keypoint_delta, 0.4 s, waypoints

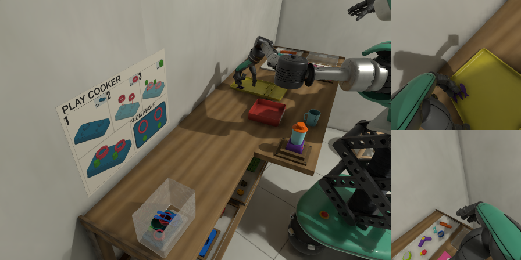R 799 344 1439, -75 64 14, 10 -10 99, 96, tips 15 -12 123, 21 106 124, 4 106 125, -13 107 122, -28 104 102. L 250 606 1203, 15 98 -12, 77 -20 -60, 60, tips 15 -9 124, 23 -84 125, 6 -84 125, -10 -40 66, -21 -39 60. Base. Camera 650, 0 60 80, 100 0 0

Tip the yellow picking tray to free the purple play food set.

Rt500500500 L500509503497501504503499497t500500500i500500500m500500500r500500500l500500499
